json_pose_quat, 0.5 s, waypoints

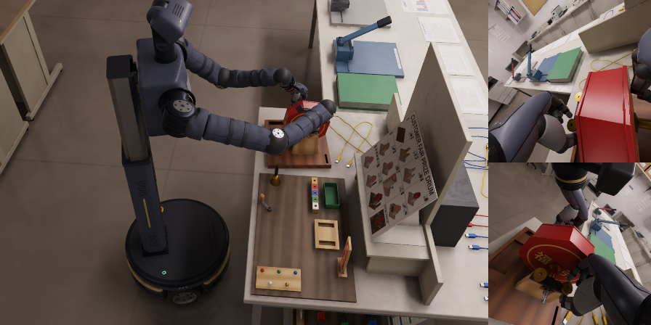R 647 -14 178, 0 0 -100, 28 96 0, 17, tips 15 24 124, 15 69 125, 6 43 74, -10 40 66, -22 39 59. L 610 145 177, 0 0 -100, -86 -51 0, 17, tips 15 -25 124, 15 -69 126, 6 -44 74, -10 -40 66, -21 -39 59. Base. Camera 45 -1425 1535, 14 67 -73, 98 -18 2
{"right": {"position": [0.647, -0.014, 0.178], "rotation": [0.001, 0.142, 0.990, 0.001], "gripper": 0.017, "thumb": [0.015, 0.024, 0.124], "index": [0.015, 0.069, 0.125], "middle": [0.006, 0.043, 0.074], "ring": [-0.010, 0.040, 0.066], "little": [-0.022, 0.039, 0.059]}, "left": {"position": [0.610, 0.145, 0.177], "rotation": [0.002, 0.869, -0.496, 0.002], "gripper": 0.017, "thumb": [0.015, -0.025, 0.124], "index": [0.015, -0.069, 0.126], "middle": [0.006, -0.044, 0.074], "ring": [-0.010, -0.040, 0.066], "little": [-0.021, -0.039, 0.059]}, "base": [0.000, 0.000, 0.000]}

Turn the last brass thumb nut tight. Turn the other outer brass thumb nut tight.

{"right": {"position": [0.647, -0.015, 0.177], "rotation": [-0.001, 0.147, 0.989, -0.003], "gripper": 0.011, "thumb": [0.015, 0.026, 0.124], "index": [0.015, 0.060, 0.126], "middle": [0.006, 0.044, 0.074], "little": [-0.021, 0.039, 0.059]}, "left": {"position": [0.609, 0.146, 0.177], "rotation": [0.002, 0.867, -0.498, -0.003], "gripper": 0.010, "thumb": [0.015, -0.026, 0.124], "index": [0.015, -0.058, 0.126], "middle": [0.006, -0.043, 0.074]}}
